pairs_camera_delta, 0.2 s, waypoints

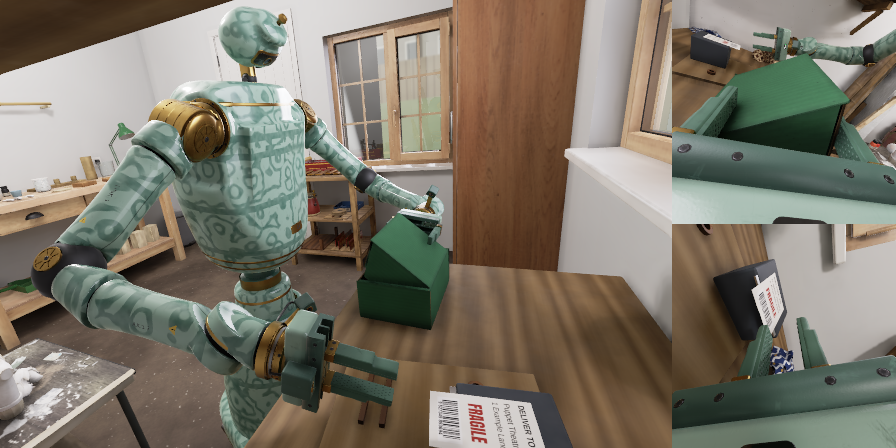R 58 185 390, 96 18 -23, 9 -93 -35, 30. L 177 26 813, -47 31 -83, -88 -20 43, 99. Base. Camera 427, -11 -95 -30

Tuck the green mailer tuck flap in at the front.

R: position x=+1 y=+0 z=+0 | L: position x=+0 y=+8 z=+3 rotation rx=-1.3 ry=+0.5 rz=-2.7 grip=-1 | base forward=+0 left=+0 turn_left=+0.0
